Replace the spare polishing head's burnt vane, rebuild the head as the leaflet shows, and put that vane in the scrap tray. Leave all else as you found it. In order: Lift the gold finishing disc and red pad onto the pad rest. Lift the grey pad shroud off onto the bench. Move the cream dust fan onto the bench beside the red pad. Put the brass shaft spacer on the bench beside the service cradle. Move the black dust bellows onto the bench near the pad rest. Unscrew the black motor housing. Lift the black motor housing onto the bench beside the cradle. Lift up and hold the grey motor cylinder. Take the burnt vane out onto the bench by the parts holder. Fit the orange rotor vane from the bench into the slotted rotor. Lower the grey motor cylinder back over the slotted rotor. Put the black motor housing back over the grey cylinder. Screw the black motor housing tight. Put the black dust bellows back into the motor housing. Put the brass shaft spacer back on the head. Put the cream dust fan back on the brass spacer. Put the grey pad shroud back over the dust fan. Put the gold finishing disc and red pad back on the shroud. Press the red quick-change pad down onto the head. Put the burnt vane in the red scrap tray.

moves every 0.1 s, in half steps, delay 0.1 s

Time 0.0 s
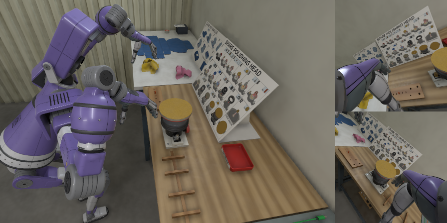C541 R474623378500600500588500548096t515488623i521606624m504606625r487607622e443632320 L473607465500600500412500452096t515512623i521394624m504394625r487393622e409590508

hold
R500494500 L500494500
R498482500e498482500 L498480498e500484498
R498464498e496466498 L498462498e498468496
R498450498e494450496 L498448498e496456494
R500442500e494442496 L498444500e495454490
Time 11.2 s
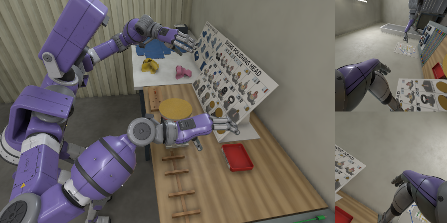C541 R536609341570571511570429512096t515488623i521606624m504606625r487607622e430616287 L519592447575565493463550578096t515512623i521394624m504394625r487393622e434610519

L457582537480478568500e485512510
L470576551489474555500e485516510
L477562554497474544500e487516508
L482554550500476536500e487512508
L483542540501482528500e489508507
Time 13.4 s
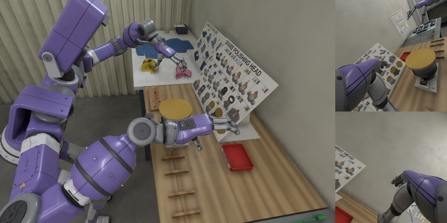C541 R536609341570571511570429512096t515488623i521605624m504606625r487607622e430616286 L503621463515599491415517550096t515536606i521371608m504370609r487370605e428616523

R457540535506488481500t500515501i500486501m500488500r500488500 L503520492503482508500t500497504i500505504m500506504r500505504
R450546544509484479500t500513500i500488500m500488500r500488500 L503524492505478511500t500497503i500504503m500505504r500504503
R448550546509482477500t500512500i500489500m500488500r500488500 L503526490505476511500t500497502
R446552548509482475500t500513500i500489500m500488500r500488500 L503528488505474511500t500496502
R446552550509482475500t500506500i500489500m500488500r500488500 L503528488504474513500t500498501
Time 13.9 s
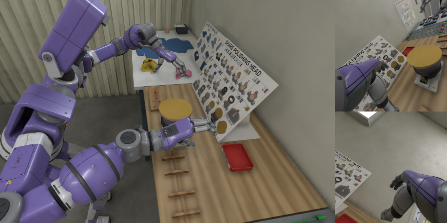C541 R526618350579558523556418514067t515506624i521587625m504588625r488588622e420611284 L504626461509600496407510536096t515531612i521378614m504378615r487378611e432616521

R443554551511480473500t500504500i500495500m500495500r500495500 L503524490505478511500t500494504i500505503m500503501
R439558557512478471500t500503500i500496500m500495500r500496500 L503520494503482508500t500499501i500499500m501500500
R436558565512476467500m500498500 L500514496503488504500t500497502i500503502m500502501
R437556569512478467500t500499500i500499500m500499500 L500506498502494502500t500502499i500498499m500498500
R438548575514480471500t500506499i500495499m500498499 L500502498
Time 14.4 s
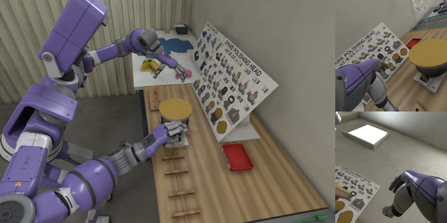C541 R511631365584534541531406514047t515515624i521577626m504577625r488578622e421615284 L504632459501600500402501519096t515526615i521380615m504380616r487378612e436615518

R439542587515480476500t500502500i500500499m500499500
R444534592515480478500t500506500i500497500m500498500 Lt500501499m500500499
R446530594515482478500t500499500i500502500m500501500e557592543
R453526583512484481500t500499500m500501500
R464518564510488485500i500502500
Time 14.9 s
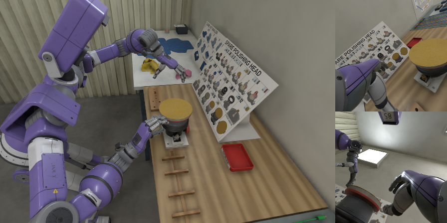C541 R495641388581509558508400505040t515519624i521574625m504575625r488577622e434636291 L504632459501600500402501518096t515527614i521379615m504379616r487378612e437615517

R479510540505492491500
R489506521502496496500
R497502508
hold
R500500500
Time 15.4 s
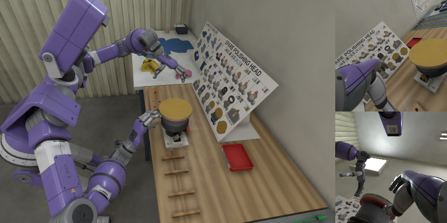C541 R490643398577500563500400500044t515518624i521576625m504576625r488577622e439645297 L504632459501600500402501518096t515527614i521379615m504379616r487378612e437616517

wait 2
R507500505
R518502514
R526502521500498498500
R524502521
R520500517500500500500
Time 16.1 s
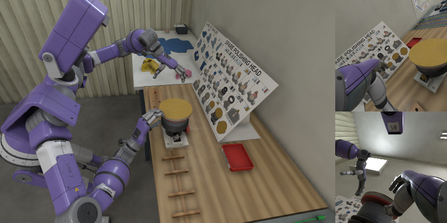C541 R493643401577500564500400500044t515518624i521576625m504576625r488577622e442647299 L504632459501600500402500518096t515527614i521379615m504379616r487378612e437616517

R518498516
R515500512
R507500505
hold
Rr500499500
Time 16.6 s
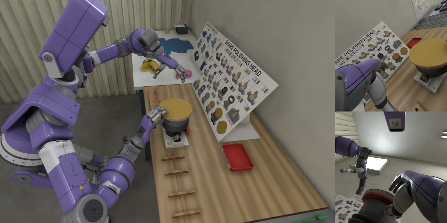C541 R497643404577500564500400500044t515518624i521576625m504576625r488577622e444649302 L504632459501600500402501518096t515527614i521379615m504379616r487378612e437616517

Rt500506500i500495500m500494500r500494500
Rt500512500i500489500m500489500r500488500
Ri500489500m500488500r500488500
Rt500510500i500489500m500488500r500489500
Rt500503499i500498499m500499499r500495500
Rt501516494i500493497m500498498
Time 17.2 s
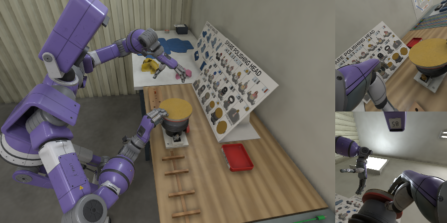C541 R497643403577500564500400500021t515528624i521564625m504564625r488564622e444649302 L504632459501600500402501518096t515527614i521379615m504379616r487378612e437616517

Rt503530487i499486494m500495496
Rt505538481i499481492m500491496r500496498
Rt505535482i499481492r501493497
R498498500t505536482i500479492m501489497r501492497
Rr501493498
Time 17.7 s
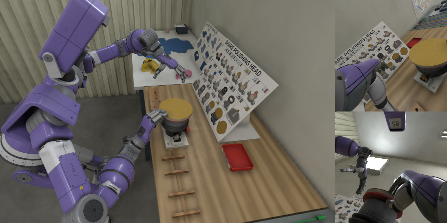C541 R497643404577500564500400500014t515533623i520562624m504562623r487562621e444649302 L504632459501600500402500518096t515527614i521379615m504379616r487378612e437616517

Rt505536481 L500500500
Rt504536482i497481492m500491496r500494498
Rt503534484i496483493m500492497
Rt502530486i497484494m500493497r500495498
R500494500t503529487i499485494m500494497
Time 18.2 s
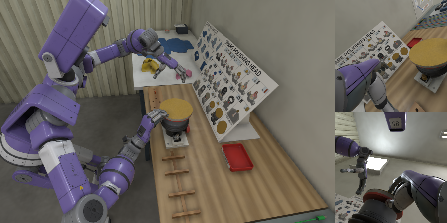C541 R497643404577500564500400500014t516532623i522561624m504561624r488561621e444649302 L504632459501600500402501518096t515527614i521379615m504379616r487378612e437616517

R500484500t503527489i500486495
R498476500m500495498r501496499
R496470500t502527489i499488495
R498470500r500498499
R500470500t501525490i499486495r500497499
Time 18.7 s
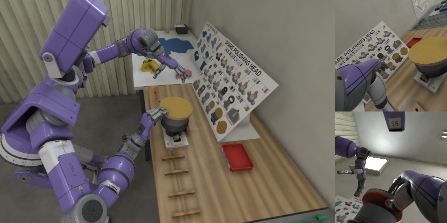C541 R497640404577500564500400500014t517532623i522561625m504561624r488560621e444648301 L504632459500600500402500518096t515527614i521379615m504379616r487378612e437616517

R502476498t501525489i499484493m500494497r500496499
R500486500t501526489i499483493m500493497
R500492500
Rt501528488i499482493m501492497r501495498
Rt501529487
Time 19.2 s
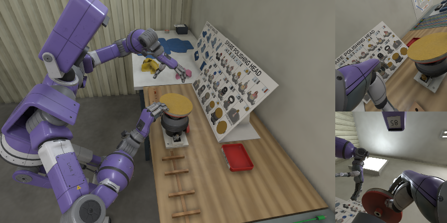C541 R497635404577500564500400500014t517533623i521562625m504561624r487560622e445646301 L504632459501600500402501518096t515527614i521379615m504379616r487378612e437616517

Ri498481492
Rt500528487
hold
hold
R496496485500502498500e495486491 L501488488
